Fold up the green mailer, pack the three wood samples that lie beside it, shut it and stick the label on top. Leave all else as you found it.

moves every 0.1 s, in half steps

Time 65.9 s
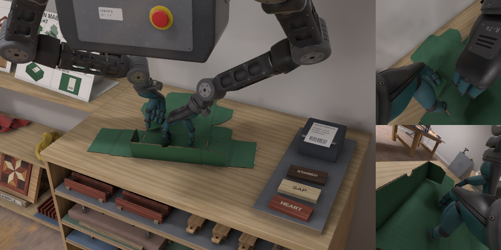C533 R485717570500600500403500524062t516508624i521587626m504584625r488586622e571615531 L464708589487597477453474415051t515486624i521421626m504420625r488419622e377620555

L506530497498510500500
L501518496
L499512492i500496500
Li501493500
L497510490498500500500
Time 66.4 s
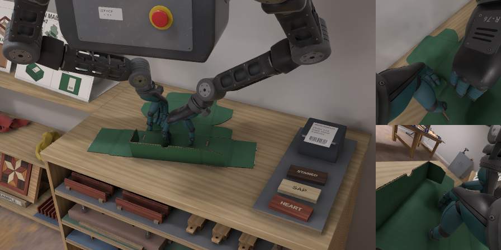C533 R485717570500600500403500524062t516507624i521587626m504584625r488586622e571615531 L465711590487597478449474418049t515486624i520425625m504420625r488419622e379621555

Li501491500
Li501491501
R508520485 L497504490i501490501
R512500484500502498500 L489488493500504500500i501490501e485488508
R518478484498508498500 L478470499502508500500i501491501r500501500
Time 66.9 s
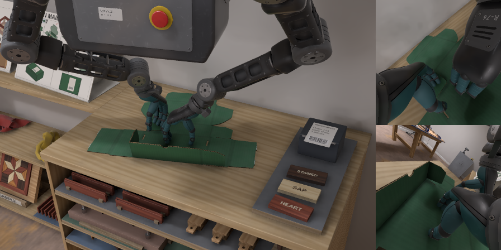C533 R486717569500600500403500524062t515509624i521587626m504585625r488586622e572615530 L464710589487597479448475418053t515486624i521417625m504420625r488419622e377620555

R520466495500520500500t500499500i500498500m500501500 L467452508504514498500
R523468509500532500500 L463444513505520495500t500499500i500502500m500501500r500502500
R528478515500536500500 L472444504505526495500i499503500r500501500
R533484520500538500500t500501500i500501500m500499500 L487450496505530495500i499504500
R533488520500538498500t499500500i500500499m500499500 L501470492505532493500i500505500r500499500
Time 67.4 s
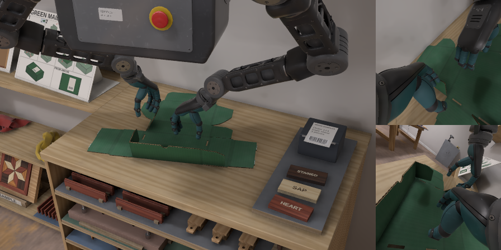C533 R493709571500600499413501550062t515508624i521585626m504586625r488586622e580617518 L457696590487598487432481429052t515486624i521417626m504421625r488421622e365609558

R532490514498538496500t500501500r500499500 L510492483503532492500t500499500i500500499
R536488512493536495500t500506500i500497500m500498500 L520506471503532492500i500499500
R541486509491536493500t500501500i500498500m500499500r500499500 L534512463505530489500t500502500i500498500m500497500r500497500
R543486507489536491500t500505500i500496501m500498500 L545520456507532489500t500504500m500496500
R546488500489534491500t500499500i500499500m500499500r500499500 L546524452507532489500t500506500i500498500m500495500r500496500
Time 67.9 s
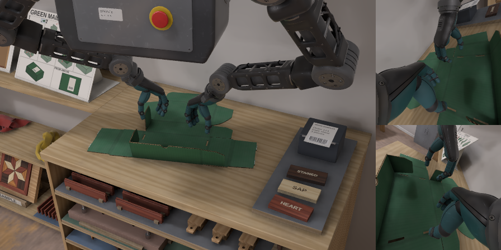C533 R504706573504600491436509576057t515512625i521583625m504584625r488585622e582620507 L464697582492600495413491452054t515487624i521417625m504419625r488418622e365609558

R549488502489534491500 L544526454505532489500r500497500
R549490502489536491500t500499500m500499500r500498500 L539528459505532489500t500503500i500497500m500497500r500497500
R549492502489536491500 L530530466503526492500
R546494500489534491500t500501500i500499500 L520534471501518494500i500499500m500499500
R543494503489534493500m500499500 L515538474
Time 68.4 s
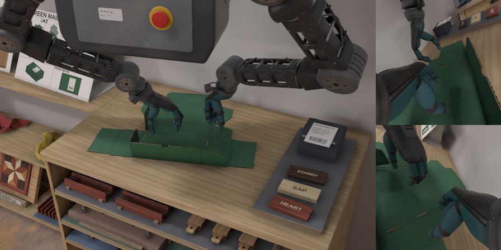C533 R517703573507598479465522591056t515511625i521582625m504582625r488583622e585620502 L474705572500600499403499476062t515491624i521414625m504414625r488414622e371614559

R541496505489536493500r500499500 L509542475e519522490
R543504505487536496500 L505542479
R543510507486534498500t500501500i500499500r500499500e502498504 L502536488
R541516505486534498500t500506500i500496500m500498500e499498506 L501522494
R535520506486534498500t500501500i500499500m500499500r500499500 L500506498
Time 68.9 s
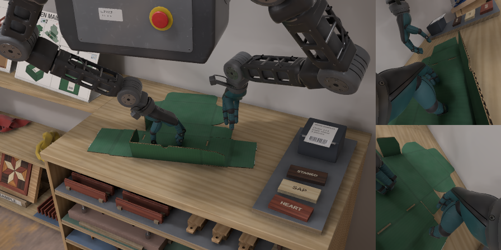C533 R528704573501594466497534594052t515514625i521580625m504581625r488582622e585620502 L475715567500600499403500477062t515492624i521414625m504414625r488414622e375619556

R523526505488532500500m500499500
R515532504490528499500
R508538501492520499500
R504538501496510501500
R500524500498504500500
